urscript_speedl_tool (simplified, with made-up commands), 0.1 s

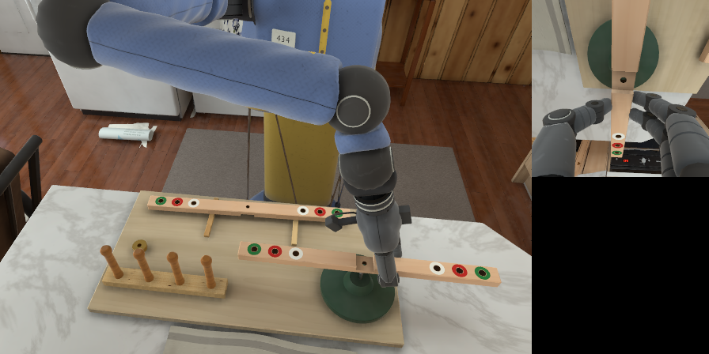R 227 640 391, 32 95 -4, 12 0 99, 26, tips 0 -23 175, 15 25 178, -15 25 177. Base. Camera 764, 0 72 69, 100 0 0

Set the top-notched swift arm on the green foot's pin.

speedl(in_tool([0.006, 0.002, 0.021, -0.03, 0.06, -0.08]), a=5)
rq_move(237)
set_thumb([0.000, 0.000, 0.000])
set_index([0.000, 0.000, 0.000])
set_middle([0.000, 0.000, 0.000])
set_base([0.000, 0.000, 0.00])
